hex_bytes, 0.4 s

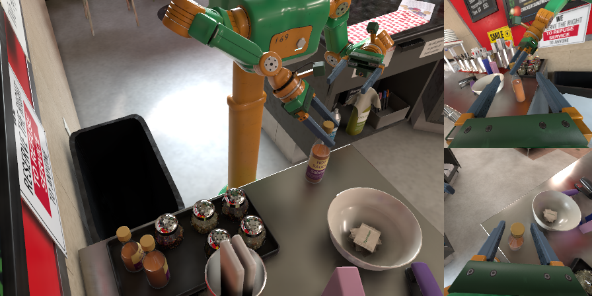R 257 582 593, 70 66 -26, -35 1 -94, 56. L 321 547 736, -61 7 -79, -78 12 61, 80. Camera 760, 0 73 68, 100 1 0

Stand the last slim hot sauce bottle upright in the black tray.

8057FF8098027F9803CC7800800800800800800000
